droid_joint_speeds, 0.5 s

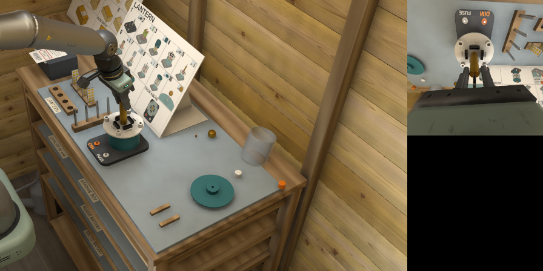R joints 28 5 40 116 -7 45 -172, 486 70 177, 25 3 -97, -12 99 0, 28. Torso joints 515. Camera -62 -975 1100, 48 58 -66, 81 -58 8

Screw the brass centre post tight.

[-0.04, 0.32, 0.10, -0.34, -0.18, 0.61, -0.02, 0.74, 0.001]
